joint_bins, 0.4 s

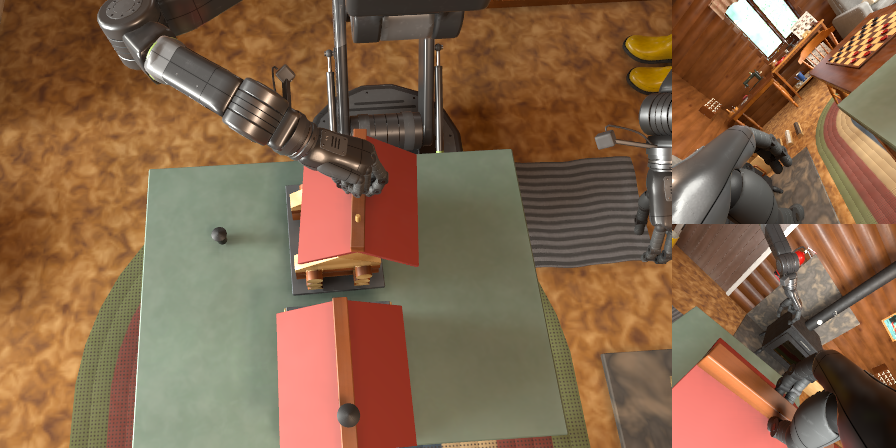R joints 92 59 -72 105 115 -58 -44, 481 -155 1034, 24 20 -95, 11 97 23, 17, tips 15 30 124, 24 61 125, 6 62 124, -10 43 56, -22 42 51. L joints 94 70 -97 109 38 -47 58, 575 340 933, 33 8 -94, -94 6 -33, 42, tips 14 -18 124, 24 -75 125, 6 -75 126, -10 -40 66, -21 -39 60. Torso joints 245. Base. Camera 854 -219 1850, -36 3 -93, 7 100 0

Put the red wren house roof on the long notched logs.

106 136 126 110 152 119 67 6 128 128 128 128 128 128 128 128 128 128 128 128 128 128 128 128 128 128 128 128 128 128 112 128 128 128 128 128 128 128 128 128 128 128 128 128 128 128 128 128 128 128
